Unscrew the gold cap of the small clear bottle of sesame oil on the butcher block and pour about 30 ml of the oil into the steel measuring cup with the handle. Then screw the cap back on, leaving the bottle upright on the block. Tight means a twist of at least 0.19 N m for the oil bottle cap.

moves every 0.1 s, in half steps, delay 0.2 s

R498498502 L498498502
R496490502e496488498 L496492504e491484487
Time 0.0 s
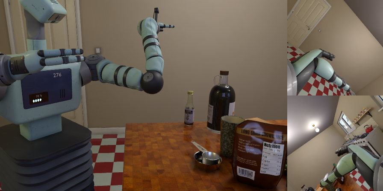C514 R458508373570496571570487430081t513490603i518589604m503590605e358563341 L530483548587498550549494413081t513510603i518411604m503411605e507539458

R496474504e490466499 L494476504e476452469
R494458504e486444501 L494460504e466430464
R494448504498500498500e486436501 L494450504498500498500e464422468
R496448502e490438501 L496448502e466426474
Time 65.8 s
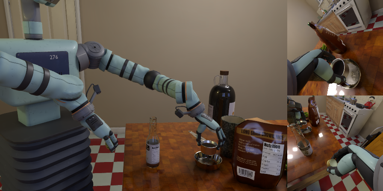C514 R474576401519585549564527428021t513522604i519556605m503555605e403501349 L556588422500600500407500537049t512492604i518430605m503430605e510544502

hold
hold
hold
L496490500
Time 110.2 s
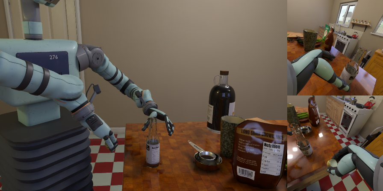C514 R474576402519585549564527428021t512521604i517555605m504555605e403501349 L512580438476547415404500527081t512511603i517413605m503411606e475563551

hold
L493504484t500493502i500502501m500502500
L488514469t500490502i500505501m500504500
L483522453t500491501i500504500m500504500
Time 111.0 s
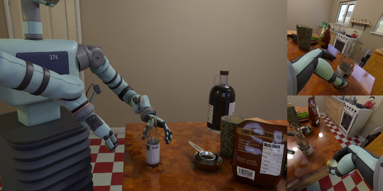C514 R474576401519585549564527428021t512521604i517555605m504555605e403501349 L509586427476547415404500527071t513500605i517418605m503416605e473574539

L486516463t500496500i500503500m500505500
L488512473t500497500i500504500m500505500
L493506484t500496500m500505500
Li500504500m500505500
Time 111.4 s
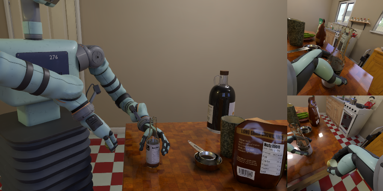C514 R474576401519585549564527428021t512521604i517555605m504555605e403501349 L506591418476547415404500527063t513497605i517422606m503421605e471579532

L498498498t500497500i500504500m500505500
Lt500497500m500505500
Lt500497500i500504500m500505500
Lt500497500i500504500m500505500
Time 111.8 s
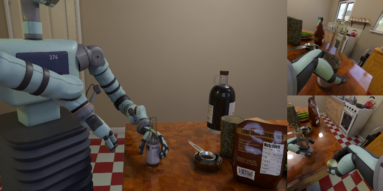C514 R474576401519585549564527428021t512521604i517555605m504555605e403501349 L506592416476547415404500527054t513493605i517427606m504427605e470580529

Lt500497500i500504500m500505500
Lt500496500i501504500m500505500
Lt500496500i501505500m500505500
Lt500496500i500505500m500505500
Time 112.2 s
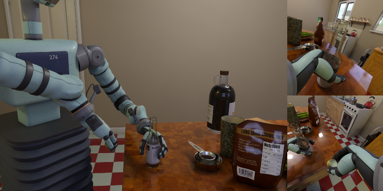C514 R474576401519585549564527428021t512521604i517555605m504555605e403501349 L506592416476547415404500527045t513490605i517432606m504433606e470580529

Lt500496500i500506500m500505500
Lt500496500i500506500m500505500
Lt500495500i500506500m500506500
Lt500495500i500501500m500506500
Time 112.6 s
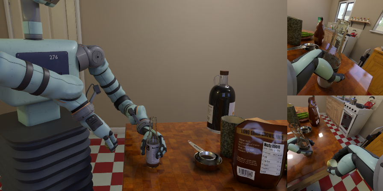C514 R474576401519585549564527428021t512521604i517555605m504555605e403501349 L506592416476547415404500527033t513485605i518438606m504440606e470580529

Lt500500499m500506500
Lt500501500m500506500
Lm500506500
Lm500506500
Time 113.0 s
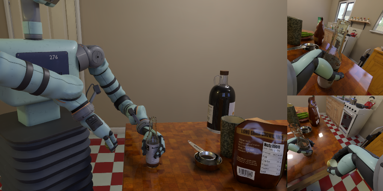C514 R474576401519585549564527428021t512521604i517555605m504555605e403501349 L506592416476547415404500527026t513482604i518440606m504447606e470580529

hold
Lt502481496i499512497m500505497
Lt504465487i499522492m500510494
Lt505457478i499527488m501514491
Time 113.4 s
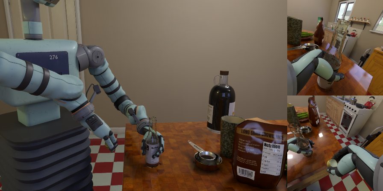C514 R474576401519585549564527428021t512521604i517555605m504555605e403501349 L506592416476547415404500527026t512484605i518440606m504451606e470580529

Lt504464481i500520491m501515491
Lt504468484i499515494
Lm498511494
Li503514496
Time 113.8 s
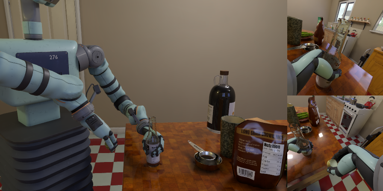C514 R474576401519585549564527428021t512521604i517555605m504555605e403501349 L506592416476547415404500527006t513472601i516453601m506455603e470581529

hold
Lt504466483i501512496m498508496
hold
R498496500 L498496502
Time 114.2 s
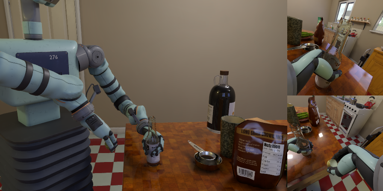C514 R474576401519585549564527428021t512521604i517555605m504555605e403501349 L506592416476547415404500527007t512475602i520453601m507457602e470581529

R496492500498502500500 L496494502
R494484500496506502500 L490490501500502498500t507466483m502509495
R492470500494510504500 L482480499500506496500
R490458501490514505500 L474476498502508496500
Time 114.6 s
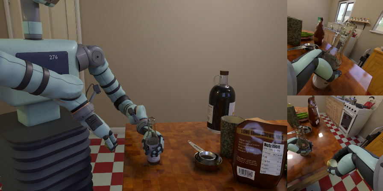C514 R474575401520585549564526428021t512521604i517555605m504555605e403500349 L506592416476547415404500527007t511474602i518453601m502457602e470580530

R490446501488518507500 L464480496502512494500
R490436505486522507500 L456488497501518492500e517486511
R495432510484522507500 L452492495500520492500e519484511
R499432516484520507500 L456494495500518492500i499512496m498509494e514488505
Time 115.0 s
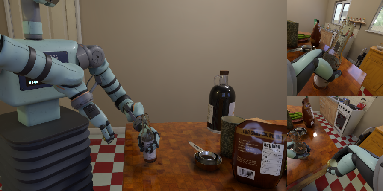C514 R472567401521589541555524420021t512521604i517555605m504555605e404492352 L500588415473548417406503533006t511474602i518453601m507457602e471580530

R505436524486520505500 L462500496501514492500e510494503
R510442529486520505500 L468506496502512494500
R516454533486522507500t502521493i501487496m500493498 L478510497t509466483m501507497
R522464539486522505500 L486512499500504498500
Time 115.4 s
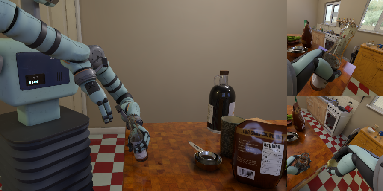C514 R473553404523594527540517410021t512521604i517555605m504555605e409478362 L491588414465550421411509545006t510474602i519452602m503458600e473578532

R525478543486520505500 L492510500
R525490545486518507500 L496508500
R522498539490516505500 L496504500
R518502529492512502500 L496502500
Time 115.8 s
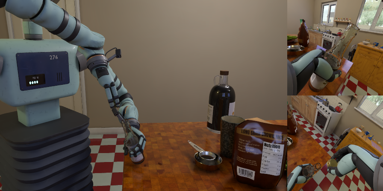C514 R478546412521597514524508403021t512522604i519555605m503556605e417471378 L488591414463551422413510548006t512474602i519452602m502458601e473578532

R511502519496508502500 Lm502508496
R505500512498504500500 L498500498
L498500498
hold
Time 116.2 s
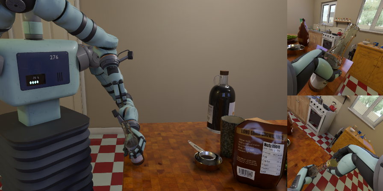C514 R482546418518598506514503401021t512522604i519555605m503556605e424472390 L487593414463551422413510548006t512474602i519452602m503459601e472578532

hold
Rt503521493 L498502500
L498504500
Lt506467483m498507495
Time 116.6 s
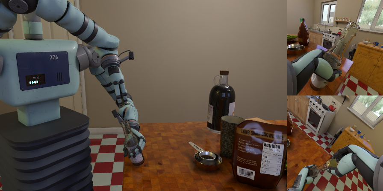C514 R483547419519598505514503401021t512522604i519555605m503556605e424472391 L487593414463551422413510548005t513473602i519452602m506460601e472578532

hold
hold
R493506484508496496500
R488514471515490491500
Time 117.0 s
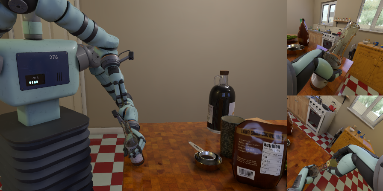C514 R483546419519598505514503401021t513522604i519555605m503555605e424472391 L487593414463551422413511548005t514473601i519452602m506460600e472578532

R484518465519488489500
R484518469515484489500 L496504498
R491510483503462490500
R496500496489440487500
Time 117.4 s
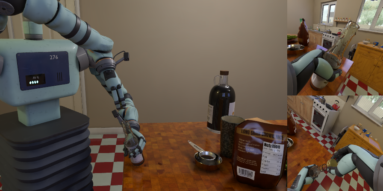C514 R481550414524596516520511403021t513522604i519555605m503555605e421475380 L487593414463551422413511548005t514473601i519452602m505460600e472578532

R498496502481432485500
R498496502481430485500
R498498500481430485500
R498498498483436485500
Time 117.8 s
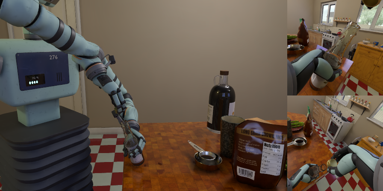C514 R480551412525595521557503418021t513522604i519555605m503555605e415475371 L487593414463552422413511548004t514473601i519452602m505460599e472578532

R498496498489460491500
Rt504521493i498487495m501492497
hold
hold
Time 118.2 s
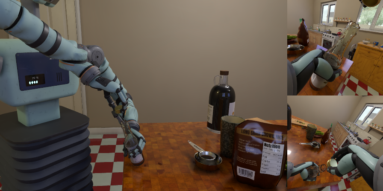C514 R480551412525595520586488451021t513522604i519555605m503555605e409476364 L487593414463552423413511548004t514473601i519452602m505460599e472578532

hold
hold
R500498500t500521493
hold
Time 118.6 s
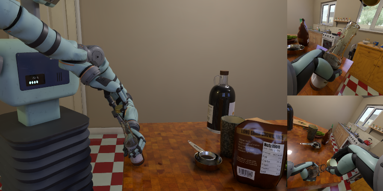C514 R480551413525595520586488451021t516521604i518556605m504555605e409476364 L487593414463551422413511548004t514473601i519452602m505460599e472578532

hold
hold
R502518500502498500500t501525491i499484494m500492496
R508536500i499483494m500491496
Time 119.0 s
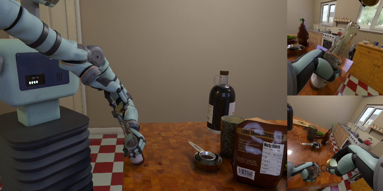C514 R480551413525595520586488450021t515521604i518556605m504555605e409476364 L487593414463552422413511548004t514473601i519452602m505460599e472578532

R510538501502500500500t501526490
R506532506502498500500
R504524506498488498500t500526491
R502516504494480494500
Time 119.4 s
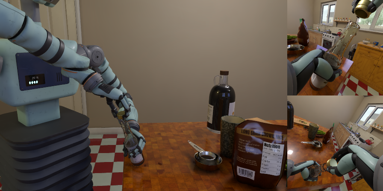C514 R482557413525594522586489451021t515522604i519555605m503554605e412481363 L487593414464552422413511548004t514473601i519452602m505460599e472578532

R500510504494474492500
R500508502494470492500
R500508502492470493500 Lt505468484i498512496m499508495
R502508502492472495500
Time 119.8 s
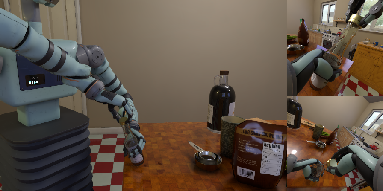C514 R483561414525594522592484464021t513522604i519555605m503555605e413486362 L487593414463552422413511548004t514473601i519452602m505460599e472578532

R502506502496482496500
hold
hold
R500502502500502500500
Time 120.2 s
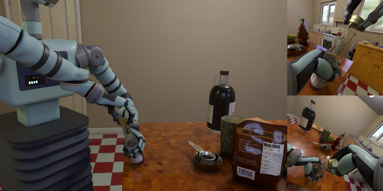C514 R484563414525594522596479483020t513522604i519554605m503556605e411488359 L487593414463551422413511548004t513473601i519452602m504460599e472578532

R500500500504512504500
R500500500506522506500
R500500502506526506500
R498500502506526506500
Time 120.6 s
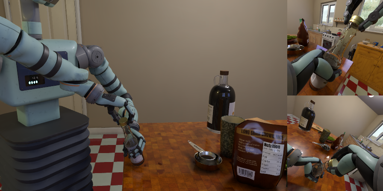C514 R484563414525594522596480479021t513522604i519554605m503556605e411488359 L487593414463551422413511548004t513473601i519452602m504460599e472578532

R498500502506526506500
R498500502506528508500t505525491i498485495m501488496
R498500500506528508500
R498500500506526506500
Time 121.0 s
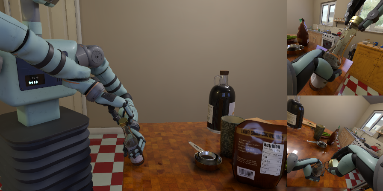C514 R483563414525594522591485461021t511522604i519554605m503556605e413487362 L487593414463551422413511548004t513473601i519452602m504460599e472578532

R498500502504516504500
hold
hold
R498498500t505526490
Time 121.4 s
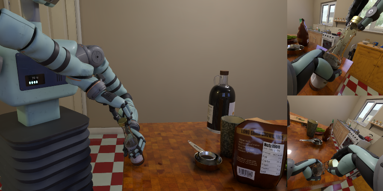C514 R483563414525594522584491446021t512522604i518554605m503556606e416486365 L487593414463551422413511548004t513473601i519452602m504460599e472578532

R498494500
R498494504492502502500
R499494510484504505500
R499494512484504507500
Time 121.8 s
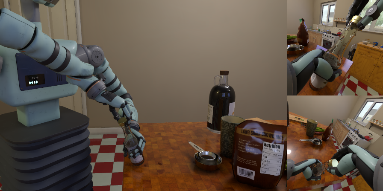C514 R483562414524594522583491445021t513522604i518554605m503556605e416486365 L487593414463551422413511548004t513473601i519452602m504460599e472578532

R501494510488502505500
R498496504492502502500
hold
hold
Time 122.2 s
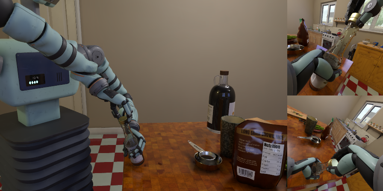C514 R483562415521597512583489445020t514522604i518555605m503555605e419482372 L487593414463551422413511548004t513473601i519452602m504460599e472578532

Rt501525491i499484494 Lt504468484
hold
R500498498504500496500
R500498496506500494500
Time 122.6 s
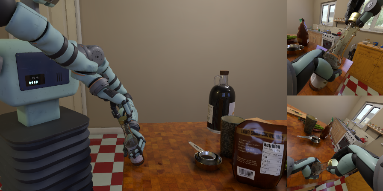C514 R483562415520597510582488444021t514522604i518555605m503555605e420481373 L487593414463551422413511548004t513473601i519452602m504460599e472578532

hold
R498498500500500498500
R498496502500500498500
hold
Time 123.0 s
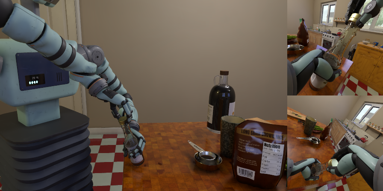C514 R483562415523597512582488444020t514522604i519555605m503555605e419482371 L487593414463551422413511548004t513473601i519452602m504460599e472578532

R500498500
hold
hold
R498500500
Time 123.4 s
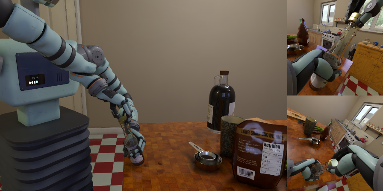C514 R483562415524596512582487444020t514522604i519555605m503555605e419482371 L487593414463551422413511548004t513473601i519452602m504460599e472578532

R500500502
R500500502
hold
hold
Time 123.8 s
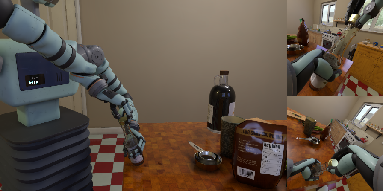C514 R484562415524596512582487444020t514522604i519554605m503555605e419483371 L487593414463551422413511548004t513473601i518452602m504460599e472578532

hold
Rt500525491m501489495
hold
hold
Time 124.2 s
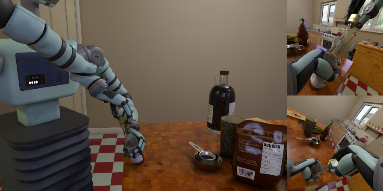C514 R484562415524596512582487444020t514522604i519554605m503555605e419483371 L487593414463551422413511548004t513473601i518452602m504460599e472578532

Rt501523492i498486495m501490496
R498500502t501520494i498488496
R496500502500498500500t501518494i498489496m501491496
R498500500498494498500t501517495i499490497
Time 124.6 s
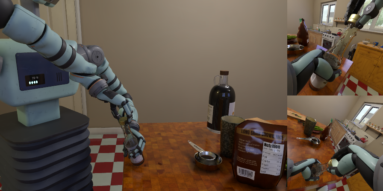C514 R484562415524596512582487444021t513522604i518554605m503556605e419483371 L487593414463551422413511548004t513473601i518452602m504460599e472578532

R498498500496490496500t500516496i500491498m501492497
R498498500496488496500t500515496i500492498
R498498500498486498500
R498498500498486498500t501515496m501493497
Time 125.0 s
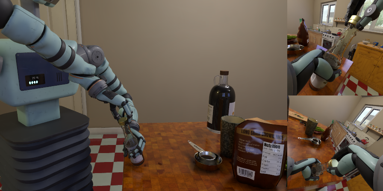C514 R483563415525596512585485449022t512521604i518554605m503555605e419483370 L487593414463551422413511548004t513473601i518452602m504460599e472578532

R498500500498488498500t501514496i499493497
R498500502498494498500i499493498
R500500502m501493498
Rt501514497
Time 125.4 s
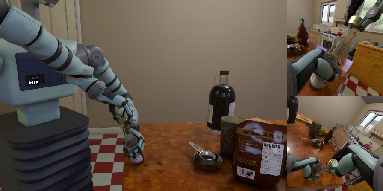C514 R483563415525596513589483457022t512521604i518554605m503556605e418483368 L487593414463551422413511548004t513473601i518452602m504460599e472578532

Lm501509494
hold
hold
Rt501515496
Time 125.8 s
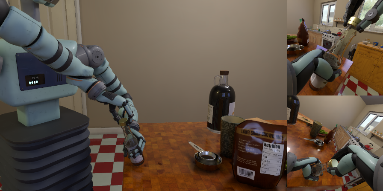C514 R484563415525596512589482457022t512521604i517555605m504556605e418484369 L487593414463551422413511548004t513473601i518452602m504460599e472578532

R498498502t501516496i499492497m501492497
R498500502
hold
R500500500 L500504502
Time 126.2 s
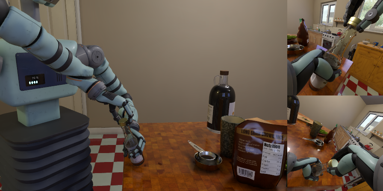C514 R484563415525596512589482457022t512521604i517554605m504556605e418484369 L487593414463551422413511548004t513473601i518452602m504460599e472578532

hold
R498498502500502500500
R498498502504512502500
R500500500506522504500
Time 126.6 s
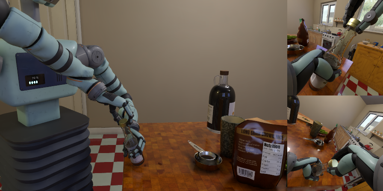C514 R484564415525596512589482457022t512521604i517554605m504556605e418484369 L487593414463551422413511548004t513473601i518452602m504460599e472578532

R500500500506526506500t503516496m500492497
R500500502506530508500
R500500502508532507500
R500498500508534507500
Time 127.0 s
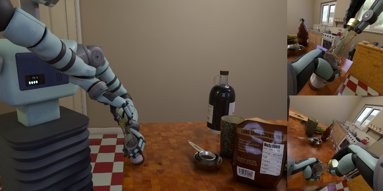C514 R484564415524596513582487445022t511521604i517554605m504556605e420484371 L487593414463551422413511548004t512473601i518452602m504460599e472578532

R500500500508534507500
R500500500508532505500
R500500500504520504500
hold
